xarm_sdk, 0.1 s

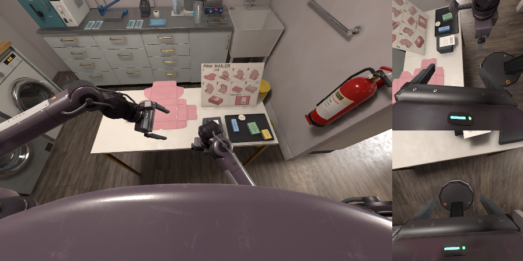R 373 -47 185, 0 0 -100, 0 -100 0, 110. L 443 137 332, 17 -59 -79, -97 5 -25, 110. Base. Head 0 60. Camera 122 2 839, 50 0 -87, 0 -100 0
right.set_servo_cartesian([372.7, -47.1, 185.1, 179.9, 0.1, 0.0])
right.set_gripper_position(850)
left.set_servo_cartesian([442.7, 136.6, 332.2, -162.7, -34.1, -102.6])
left.set_gripper_position(850)
base.move(0.0, 0.0, 0.0)
head.move(0.1, 60.0)

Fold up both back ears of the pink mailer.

right.set_servo_cartesian([372.8, -47.3, 185.1, 179.9, 0.1, 0.0])
left.set_servo_cartesian([420.1, 165.4, 330.9, -173.9, -33.0, -94.9])
